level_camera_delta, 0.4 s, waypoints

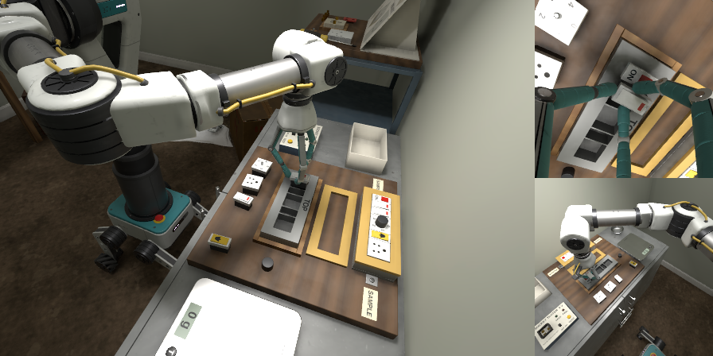R 101 473 517, 11 99 -4, 94 -11 -32, 22, tips 0 -16 199, 15 10 199, -16 9 199. Camera 560, 4 69 73, 100 -6 0

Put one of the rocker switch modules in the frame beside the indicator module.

R499504500503500508485t500504499i491497498m508496497
